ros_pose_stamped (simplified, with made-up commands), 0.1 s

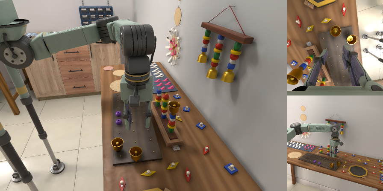R 633 -347 116, 1 0 -100, -96 27 -1, 44. Base. Camera 564 -737 468, 18 82 -54, 98 -21 1
pose: {position: {x: 0.6331, y: -0.3473, z: 0.1158}, orientation: {x: -0.605, y: 0.796, z: -0.002, w: 0.005}}
gripper: {position: 0.0438}
base: {forward: 0.0000, left: 0.0000, turn_left: 0.000}

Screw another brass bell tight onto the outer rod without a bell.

pose: {position: {x: 0.6092, y: -0.3504, z: 0.1038}, orientation: {x: -0.378, y: 0.926, z: 0.001, w: 0.002}}
base: {forward: -0.0001, left: -0.0002, turn_left: 0.000}
